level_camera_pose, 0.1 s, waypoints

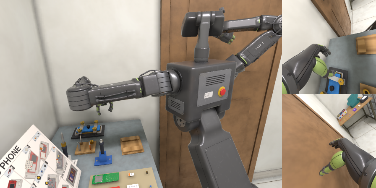R 516 -8 1128, 9 14 99, 97 20 -12, 96, tips 15 -12 123, 21 106 124, 4 106 125, -13 107 122, -28 104 102. L -232 418 939, -1 100 1, -73 0 -69, 60, tips 15 -9 124, 24 -84 125, 6 -84 125, -10 -40 66, -21 -39 60. Base. Camera 578, -1 32 95, 100 2 0
R629498532509514599597520488096t500500500i500500500m500500500r500500500l500500500 L442605485499600501427500431060t500500500i500500500m500500500r500500500l500500500 B500500500

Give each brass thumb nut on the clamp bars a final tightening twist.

done
